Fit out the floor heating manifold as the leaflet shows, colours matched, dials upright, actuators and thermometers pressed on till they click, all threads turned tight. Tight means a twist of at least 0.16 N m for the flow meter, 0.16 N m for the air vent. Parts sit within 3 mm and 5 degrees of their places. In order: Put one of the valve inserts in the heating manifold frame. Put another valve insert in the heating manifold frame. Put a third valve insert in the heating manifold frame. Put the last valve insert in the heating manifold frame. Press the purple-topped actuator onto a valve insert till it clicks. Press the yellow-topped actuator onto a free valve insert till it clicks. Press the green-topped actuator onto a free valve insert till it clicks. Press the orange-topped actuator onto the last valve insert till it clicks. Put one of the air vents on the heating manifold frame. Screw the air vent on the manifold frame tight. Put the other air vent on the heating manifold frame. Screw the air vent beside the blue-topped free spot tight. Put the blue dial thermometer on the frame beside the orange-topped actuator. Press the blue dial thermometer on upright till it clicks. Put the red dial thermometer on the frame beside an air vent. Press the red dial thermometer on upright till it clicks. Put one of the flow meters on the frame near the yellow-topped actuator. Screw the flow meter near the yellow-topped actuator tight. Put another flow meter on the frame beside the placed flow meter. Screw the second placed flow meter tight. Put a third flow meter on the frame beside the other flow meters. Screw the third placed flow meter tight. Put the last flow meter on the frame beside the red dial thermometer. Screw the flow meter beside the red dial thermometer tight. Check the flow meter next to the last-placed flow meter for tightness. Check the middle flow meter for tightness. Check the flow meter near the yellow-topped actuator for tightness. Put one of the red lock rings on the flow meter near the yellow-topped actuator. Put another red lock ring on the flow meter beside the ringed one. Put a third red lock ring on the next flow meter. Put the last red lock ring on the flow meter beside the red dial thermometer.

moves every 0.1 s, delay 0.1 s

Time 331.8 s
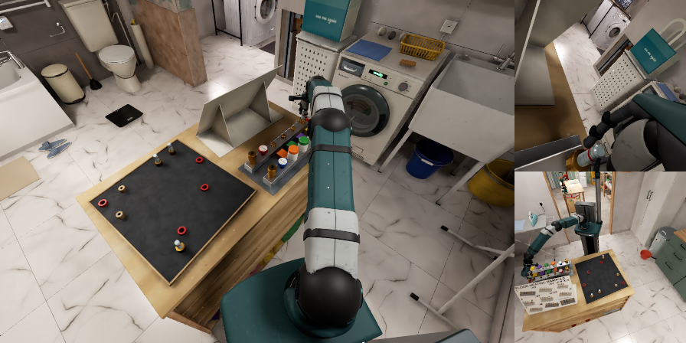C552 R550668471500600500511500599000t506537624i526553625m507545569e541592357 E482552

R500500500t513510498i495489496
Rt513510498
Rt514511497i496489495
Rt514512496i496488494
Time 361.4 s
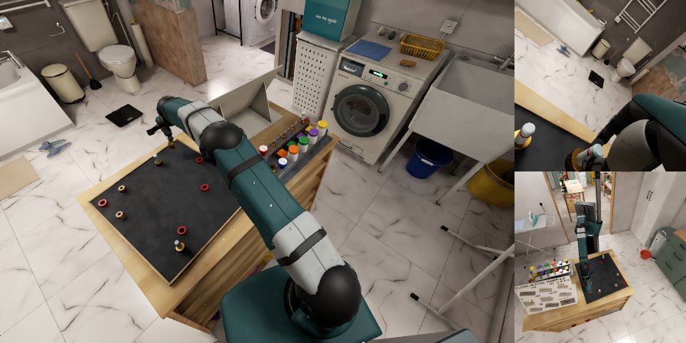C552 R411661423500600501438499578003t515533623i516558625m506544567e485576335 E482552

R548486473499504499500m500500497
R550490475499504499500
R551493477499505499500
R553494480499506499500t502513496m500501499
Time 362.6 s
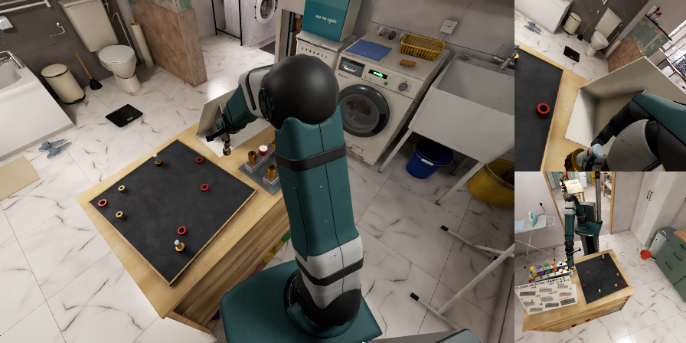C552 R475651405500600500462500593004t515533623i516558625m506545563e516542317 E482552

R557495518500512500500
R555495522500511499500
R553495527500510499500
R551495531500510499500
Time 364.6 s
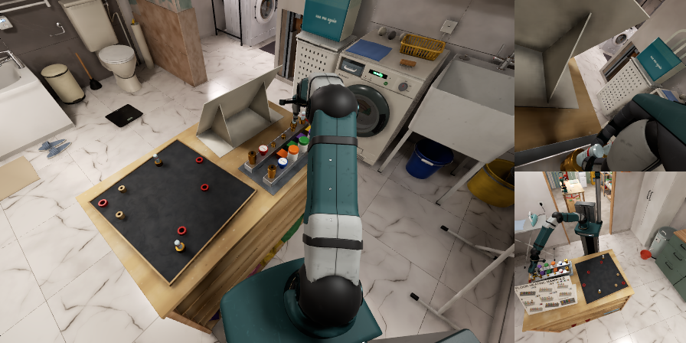C552 R539663457500600500506500600004t515533623i516558625m506545563e536572349 E482552

R500500500
R501502502t503513496
R501504502
R501505501
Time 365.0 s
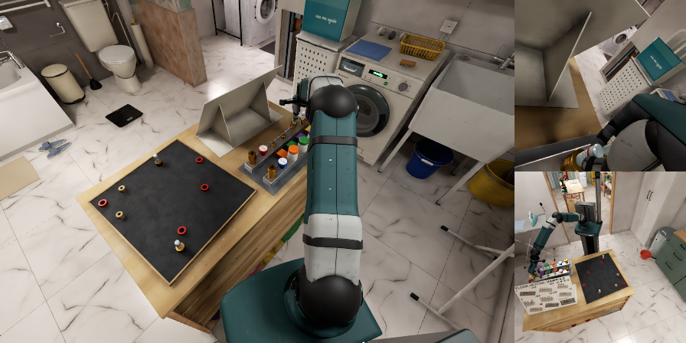C552 R539664458500600500506500600004t516533623i516558625m506545563e536573349 E482552

R500505500
R500505500
R500506500
R500505500
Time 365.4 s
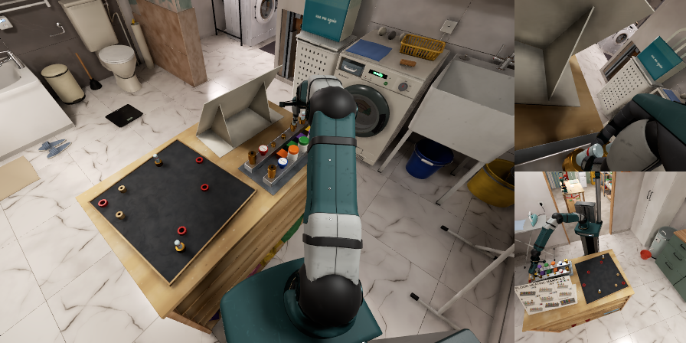C552 R539666458500600500506500600004t516533623i516558625m506545563e536574350 E482552

R499504499
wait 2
R500500499
hold
Rt501514495i502486495m500500501
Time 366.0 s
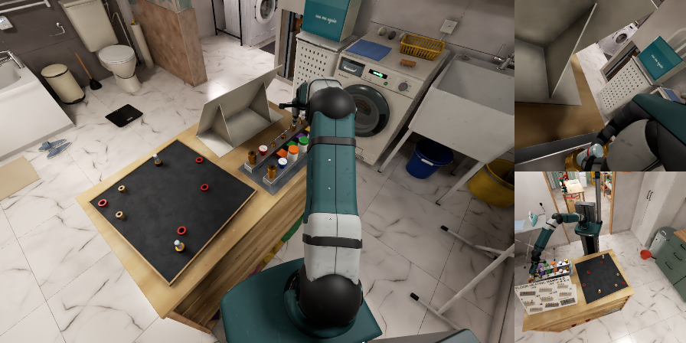C552 R539667457500600500506500600003t516533623i516559625m506545563e536574350 E482552

Rt500501499i500499499m500500502
Rt500495500i500505500m500500503
Rt497495500i503504500
Rt493498500i508501500m500500502
Rt489503500i511497500m500500502
Rt489506500i510495500
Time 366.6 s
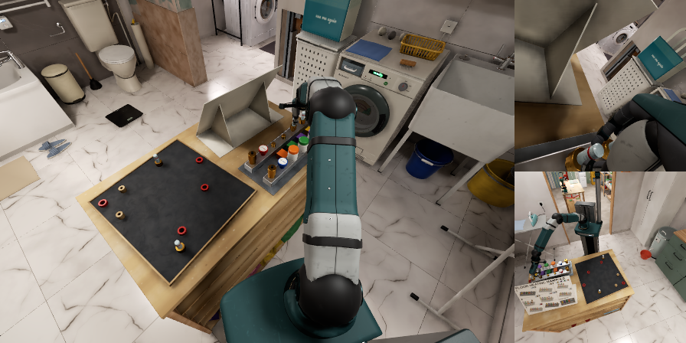C552 R539667457500600500506500600009t512529623i521562625m506545566e536574350 E482552

Rt495508500i504493499m500500502
Rt504511499i497489498
Rt511515497i493485495
Rt514510498
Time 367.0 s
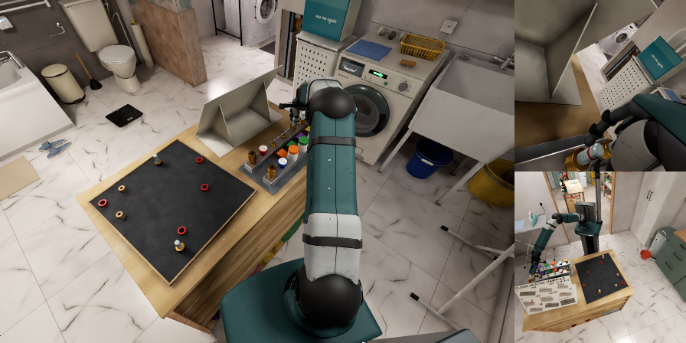C552 R539667457500600500506500600000t506538623i526555625m506545568e536574350 E482552

Rm500500501
Rt513510497
Ri495488494
Rt512512495i495487494
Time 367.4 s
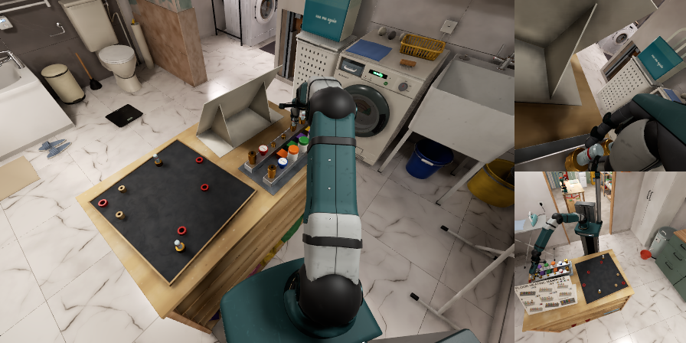C552 R539667457500600500506500600000t508536624i524556625m506545569e536574350 E482552

Rt512513495
Rt512515494i497485493
hold
hold
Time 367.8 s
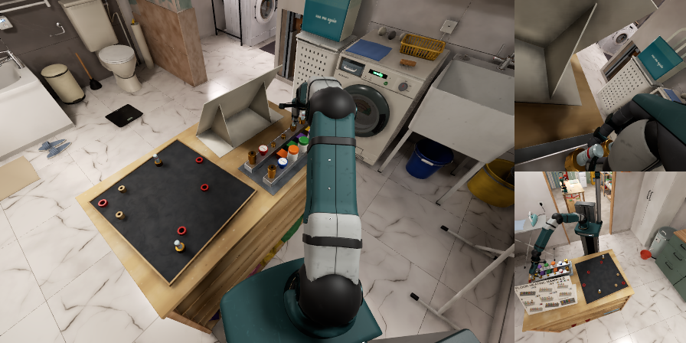C552 R539667457500600500506500600002t512534624i519558625m506545569e536574350 E482552

Rt504499500i497500500
Rt503497500i498502500
Rt503495500i498504500
Rt500496499i501503499
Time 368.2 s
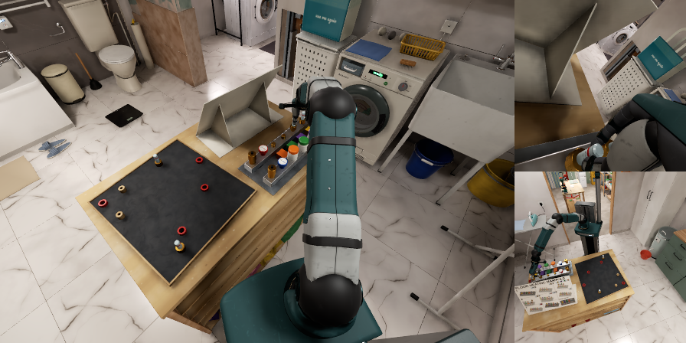C552 R539667457500600500506500600006t516532624i516561625m506545569e536574350 E482552

Rt494498500i505501500
Rt489502500i510498500
Rt487505500i511495500
R500500500t492507500i508494500
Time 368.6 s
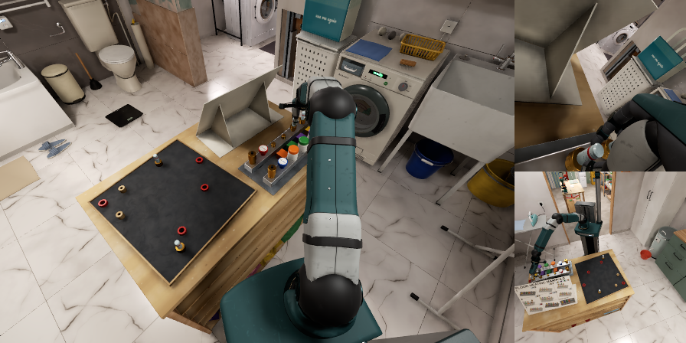C552 R539667457500600500506500600008t509530624i523561625m506545569e536574350 E482552

Rt500510499i501491498
Rt509514498i495486496
Rt512515496i493484494
Rt513509498i494488496
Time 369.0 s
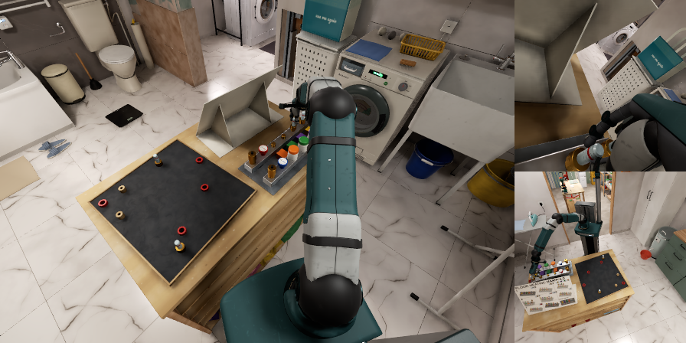C552 R539667457500600500506500600000t507538623i526554625m506545569e536574350 E482552

hold
Rt513510497i495488494
Rt512512496i495487494
Rt512513495i495487493
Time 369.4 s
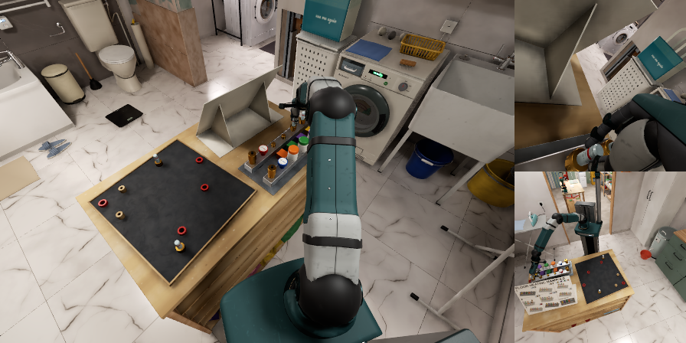C552 R539667457500600500506500600000t508536624i524555625m506545569e536574350 E482552

Rt512514494i495486493
Rt512515494
Rt512516494
hold
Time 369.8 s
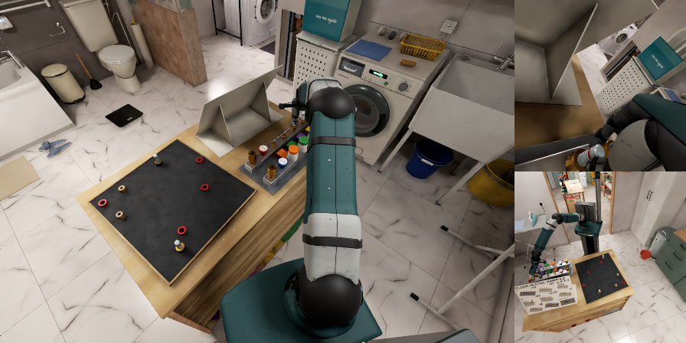C552 R539667457500600500506500600003t513534624i517558625m506545569e536574350 E482552

Rt505498500i499501500
Rt502495500i499504500
Ri499504500
Rt496497499i503502499
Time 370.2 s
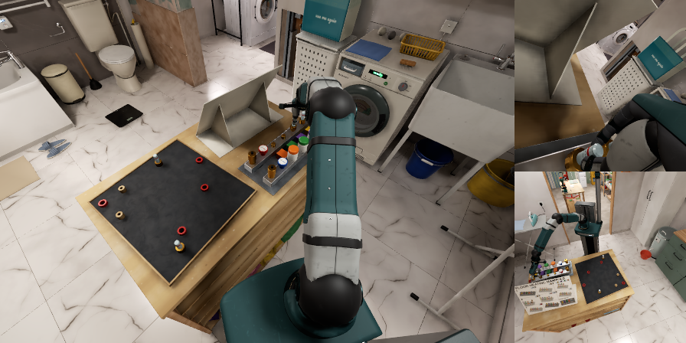C552 R539667457500600500506500600007t517531624i516561625m506545569e536574350 E482552

Rt490500500i508500500
Rt487504500i512496500
R500500500t489506500i510495500
Rt497508499i504492499
